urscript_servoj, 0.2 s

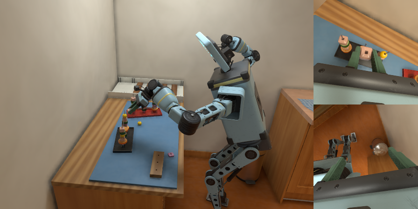R joints 88 118 -9 134 -37 116 -141, 157 -396 1195, 0 0 -100, 1 -100 0, 110. L joints 111 67 -68 107 -128 88 64, 588 454 1100, 63 34 -70, 49 -87 1, 28. Torso joints 421. Base. Camera 29 1569 1761, 30 -84 -45, -94 -34 2
servoj([1.5429, 2.0540, -0.1625, 2.3470, -0.6436, 2.0214, -2.4676]) # right
rq_move(0) # right
servoj([1.9337, 1.1761, -1.1936, 1.8722, -2.2362, 1.5313, 1.1198]) # left
rq_move(191) # left
set_torso([0.421])
set_base([0.000, 0.000, 0.0000])

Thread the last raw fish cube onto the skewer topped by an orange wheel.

servoj([1.5440, 2.0538, -0.1638, 2.3466, -0.6438, 2.0215, -2.4679]) # right
servoj([1.9337, 1.1737, -1.1936, 1.8705, -2.2378, 1.5315, 1.1204]) # left
rq_move(197) # left
set_base([0.000, 0.000, 0.0001])
